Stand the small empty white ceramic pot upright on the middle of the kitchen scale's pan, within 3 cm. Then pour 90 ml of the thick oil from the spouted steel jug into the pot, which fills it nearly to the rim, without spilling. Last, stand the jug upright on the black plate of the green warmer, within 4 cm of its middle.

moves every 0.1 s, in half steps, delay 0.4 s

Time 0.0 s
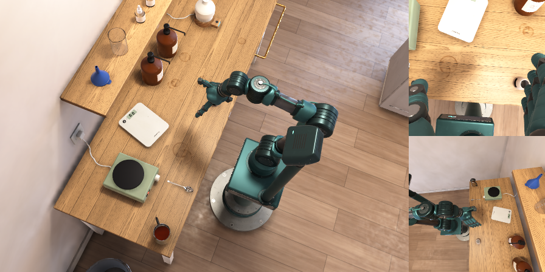C566 R518861450452587516528498596126t500424645i535574647m512574647r488574647l465574647

hold
R502504504t500503500i500496500m500496500r500496500l500496500
R507512510t500507500i500493500m500493500r500493500l500493500
R514526521t500510500i500491500m500491500r500491500l500491500
R523540534500498502500t500510499i500490499m500490499r500490499l500490499
R530554548t500509499i500490499m500490499r500490499l500490499
R536566555500496504500t500508500i500489500m500489500r500489500l500489500
R541576563t500507499i500495500m500495500r500495500l500495500
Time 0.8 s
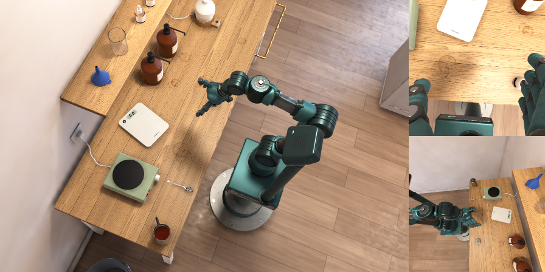C566 R519863451452587516527498596121t500429645i535568647m512568647r488568647l465568647

R545580567500498502500t500507499i500494500m500494500r500494500l500494500
R543580567498498502500t500507499i500495500m500495500r500495500l500495500
R545580567500496504500t500500501i500498500m500498500r500498500l500498500
R543580567t500512501i500493500m500493500r500493500l500493500
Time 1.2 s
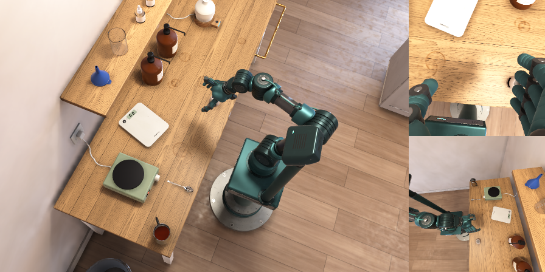C566 R526875461450585515525498597098t500439645i535555647m512555647r488555647l465555647

R543578565500498502500t500501500i500499500m500499500r500499500l500499500
R541576565500498502500t500503499
R541576563500498502500t500501499
R533580558500498502500
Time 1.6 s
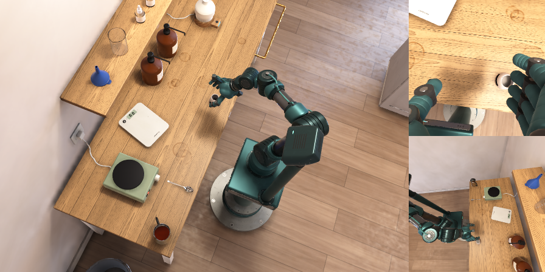C566 R535892475448584513523499597090t500443645i535551646m512551646r488551646l465551646

R524580548500498502500
R513576535
R502566522
R495548512
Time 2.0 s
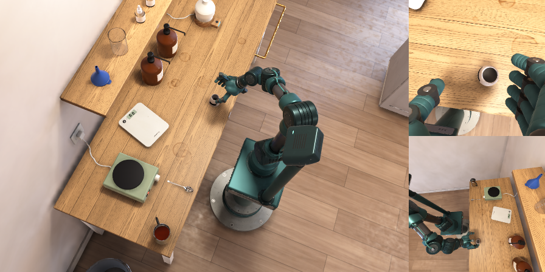C566 R544908488446583512521500598084t500447645i535549647m512549647r488549647l465549647

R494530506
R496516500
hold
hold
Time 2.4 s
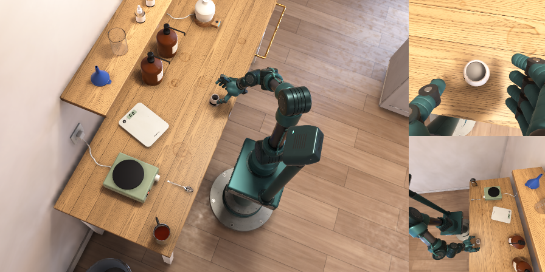C566 R546923495445583511520500598083t500448644i535550647m512550647r488550646l465550647

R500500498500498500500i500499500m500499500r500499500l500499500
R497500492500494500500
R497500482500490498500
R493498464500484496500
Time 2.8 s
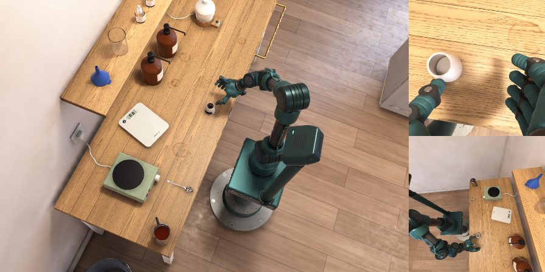C566 R545926495445583512521500598083t500448644i535550647m512550647r488550647l465550647

R488500451500476496500t500501500i500498500m500498500r500498500l500498500
R482512449500476496500t500505500i500495500m500495500r500495500l500495500
R477526460500480496500i500495500m500495500r500495500l500495500
R472538476i500496500m500496500r500496500l500496500
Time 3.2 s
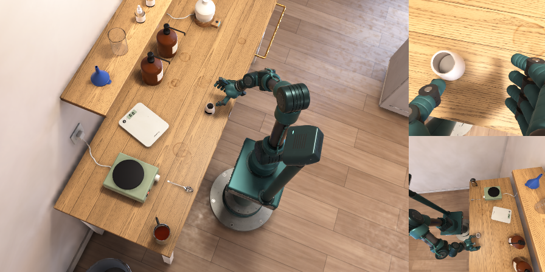C566 R544926493445583509515500599082t500449644i535549646m512549646r488549646l465549646

R471542490498496500500t500503500
R476540498
R480532500t500501500i500498500m500498500r500498500l500498500
R486522499t500509500i500495500m500495500r500495500l500495500
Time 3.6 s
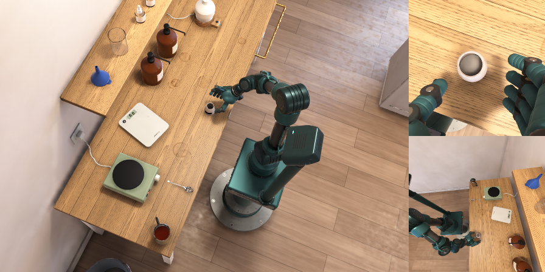C566 R540930483447585501500499600075t500452644i535545646m512545646r488545646l465545646

R492514501t500501500i500499500m500499500r500499500l500499500
Rt500501500i500501500m500501500r500501500l500501500
hold
hold
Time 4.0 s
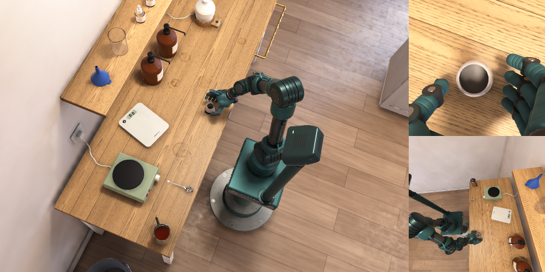C566 R535937483447585499499500600072t500453644i535543646m512543646r488543646l465543646

hold
Rt500503500i500496500m500496500r500496500l500496500
Rt500507500i500493500m500493500r500493500l500493500
Rt500510500i500490500m500490500r500490500l500490500
Rt500512500i500489500m500489500r500489500l500489500
Rt500511500i500490500m500490500r500490500l500490500
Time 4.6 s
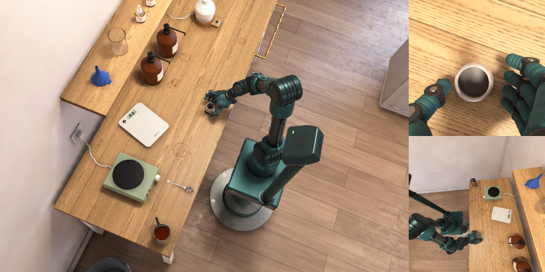C566 R535938483447585500499500600069t500456644i535543646m512543646r488543646l465543646

Rt500504499i500499500m500499500r500499500l500499500
Rt500507498i500500499m500500499r500500499l500500499
Rt500511497i500499499m500498499r500498499l500499499
R500498500t500512497i500497499l500497499
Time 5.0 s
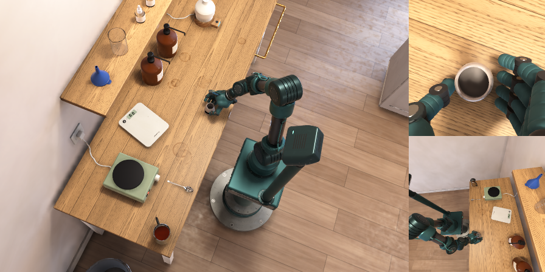C566 R535938483447585500499500600050t500464645i535532647m512532647r488532647l465532647

R500494500t500513497i500494499m500492499r500492499l500494499
R498484498i500494500m500491499l500494500
R496472498m500489499r500490499
R494460498t500511497i500497500l500497500
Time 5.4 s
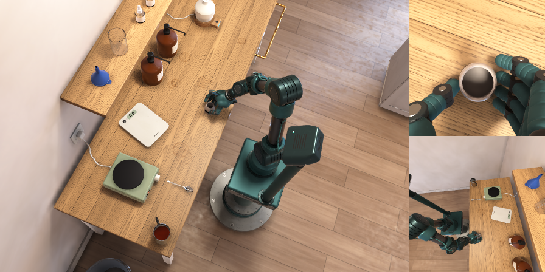C566 R535938483447585500499500600043t500470643i535530646m512531646r488531646l465530646

R494452496t500512497i500497500m500488498r500490498l500497500
R494456496r500490498
R494468498
R496482500
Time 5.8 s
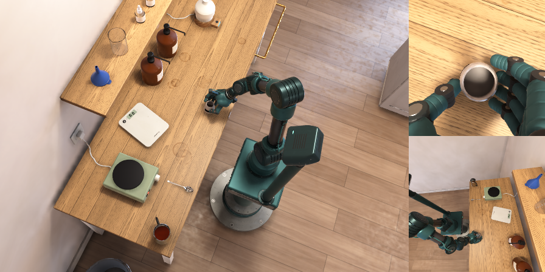C566 R534934483447585500500500600041t500471643i535524646m512531647r488531647l465524646

R498492498t500511498i500501500m500489498l500501500
Rt500510498m500490498r500491498
Rt500509498
Rt500509498
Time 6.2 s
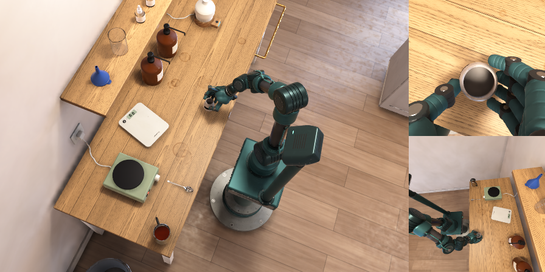C566 R533926482447585500499500600041t500471643i535521645m512531647r488530647l465521645

Ri500501500m500491498r500492499l500501500
R492500499
R477500494500502500500
R457500485500504500500
R438498477500504500500
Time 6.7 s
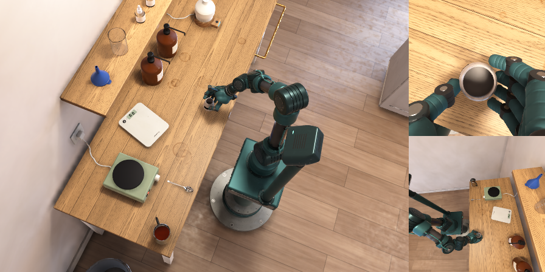C566 R533926482447585500499500600041t500470644i535522646m512531647r488530647l465522646

R420498472500506500500
R407500469502508500500
R405500467500508500500
R403500465500508502500
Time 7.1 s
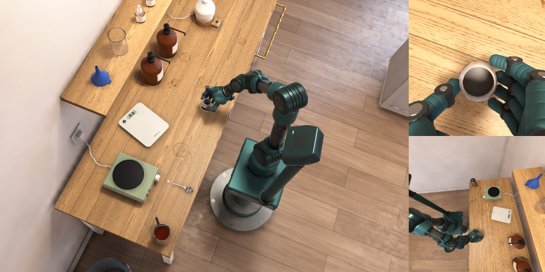C566 R528926481447585500501500600042t500470644i535523646m512530647r488530647l465523646

R403500465500508502500
R401500464500508502500
R401498466500508500500
R403498465500508500500
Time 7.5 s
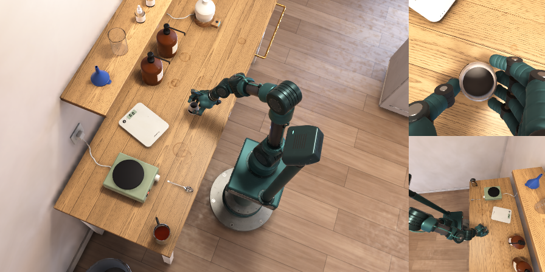C566 R510926475448585503506500600042t500470644i535523646m512530647r488530647l465523646

R403500465500508502500
R403500467500508502500
R403500467500508502500
R405500467500506500500
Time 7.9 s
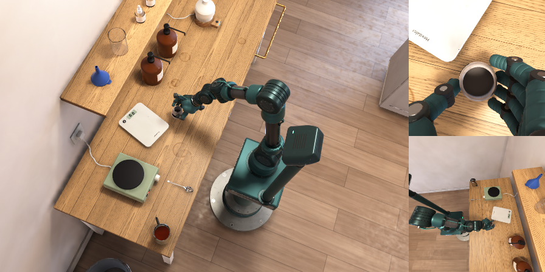C566 R489926468448585506512500599041t500470644i535523646m512530647r488530647l465523646

R415500468500506500500
R428500474500506502500
R448500482
R469500488500502502500
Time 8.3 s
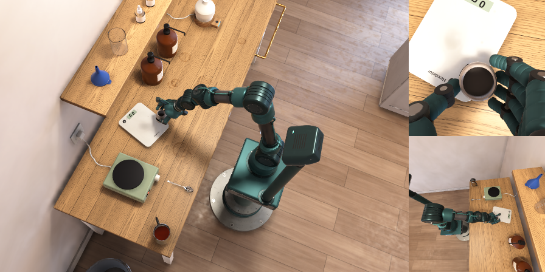C566 R468926461448585509517500598041t500470644i535523646m512530647r488530647l465523646

R486498497
hold
R500498500
hold
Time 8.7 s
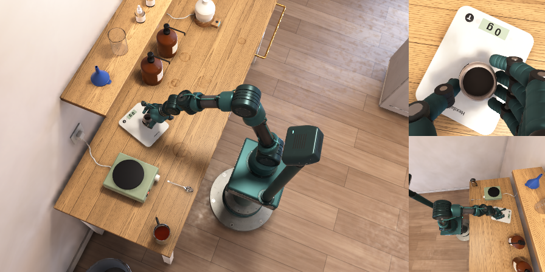C566 R453926456448585511521500598041t500470644i535523646m512530647r488530647l465523646

hold
R500510500
R502520498
R502530498
R502532496
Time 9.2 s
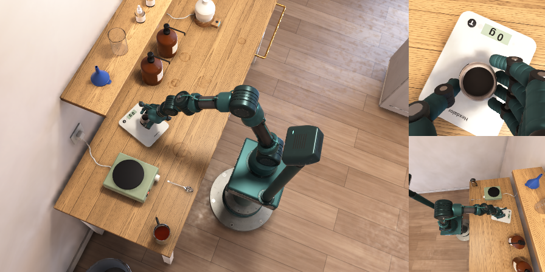C566 R451926455448585511522500598041t500470644i535523646m512530647r488530647l465523646

R502528498
R502516500
hold
hold
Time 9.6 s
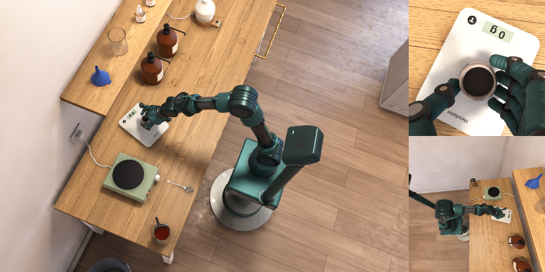C566 R451930455448585511521500598041t500470644i535523646m512530647r488530647l465523646

R500500500
hold
hold
Rt500505499m500495499r500496499
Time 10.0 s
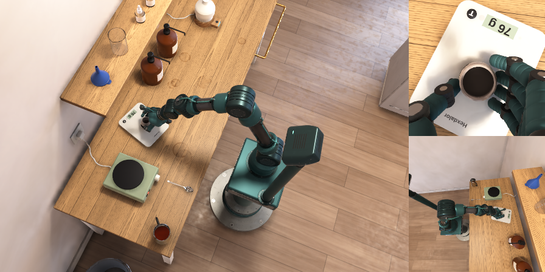C566 R452934455448585511521500598041t500470644i535523646m512530647r488530647l465523646

Rt500501500m500499500r500499500
Rt500499500i500501500m500501500r500501500l500501500
Rm500501500
Rt500499500i500502500m500501500r500501500l500502500
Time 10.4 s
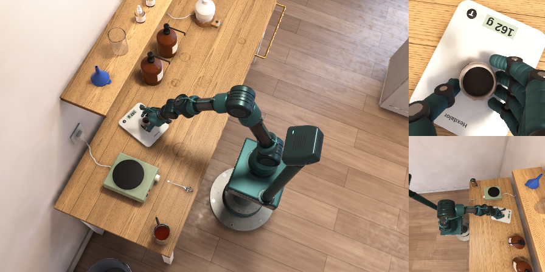C566 R452934455448585511521500598041t500470644i535523646m512530647r488530647l465523646

Rt500499500i500502500m500501500r500502500l500502500
Rt500495500i500506500m500505500r500506500l500506500
Rt500490500i500512501m500508500r500508500l500512501
Rt500492500i500511501r500506500l500511501
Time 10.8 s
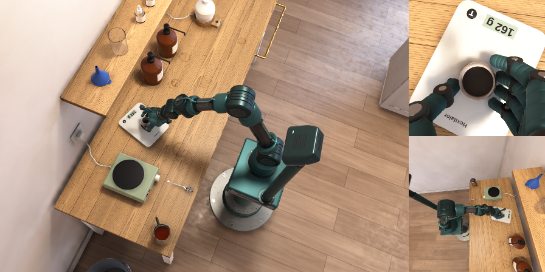C566 R452934455448585511521500598045t500469644i535524646m512532647r488531647l465524646

Rm500503500r500502500
Ri500504500l500504500
Rm500499500
R502498498t500497500i500504500m500501499r500502499l500504500
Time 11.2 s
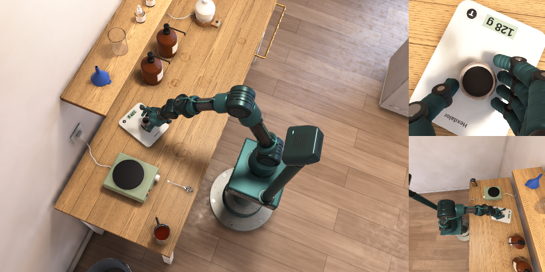C566 R452934455448585511521500598052t500465644i535530646m512536647r488536647l465530646

R504494498t500494500i500507500m500505499r500506499l500507500
R512482497t500491500i500509500m500509500r500509500l500509500
R520468496t500488500i500511500m500511500r500511500l500511500
R527456492t500487500i500511500m500511500r500511500l500511500
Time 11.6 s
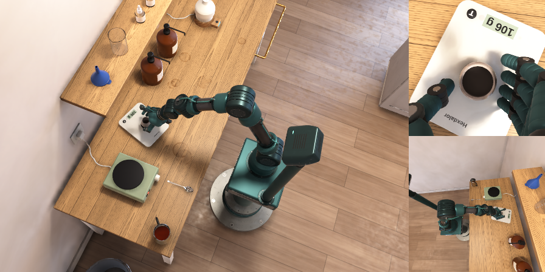C566 R452934455448585511521500598060t500460644i535537647m512539647r488538647l465537647

R533446483500496500500t500486500i500512500m500511500r500512500l500512500
R532446471500490500500m500508500
R529452458498482500500m500505500
R524464444496474502500
